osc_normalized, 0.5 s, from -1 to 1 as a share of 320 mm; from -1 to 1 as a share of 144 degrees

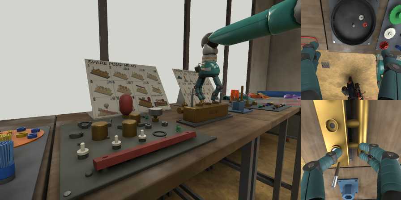R 491 -584 83, 1 0 -100, 100 0 1, 35, tips 0 -27 145, 12 25 146, -12 25 146. L 400 484 192, 0 0 -100, 0 -100 0, 126, tips 0 75 145, 12 -74 147, -12 -74 147. Base. Head -34 6. Camera 162 -52 126, 82 -56 -10, -57 -82 0

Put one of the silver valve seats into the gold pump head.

[-0.008, -0.004, -0.001, 0.000, 0.000, 0.000, 0.45, 0.000, 0.000, 0.003, 0.000, 0.000, 0.000, 0.000, 0.000, 0.000, 0.000, 0.000, 0.000, 0.000, 0.000, 0.000, -1.00, 0.000, 0.000, 0.000, 0.000, 0.000, 0.000, 0.000, 0.000, 0.000, 0.000, 0.000, 0.000, 0.000, 0.000]
